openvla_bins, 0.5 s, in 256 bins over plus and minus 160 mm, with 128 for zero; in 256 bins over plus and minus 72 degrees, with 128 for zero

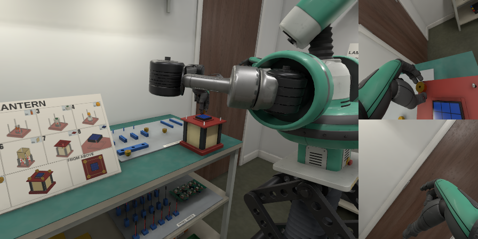R 396 -289 1244, -43 56 71, -45 -82 37, 72, tips 16 -12 123, 15 106 123, 6 44 74, -10 40 66, -21 39 59. L 117 -46 1006, -4 95 29, -40 26 -88, 28, tips 15 -25 124, 24 -68 126, 6 -68 126, -10 -41 59, -22 -40 54. Base. Camera 416, 4 -95 -30

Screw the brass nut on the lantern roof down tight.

128 128 128 128 128 128 190 128 128 128 128 128 128 128 128 128 128 128 128 128 128 128 128 129 128 131 37 99 73 128 128 128 128 128 128 128 128 128 128 128 131 128 128 130 128 128 128
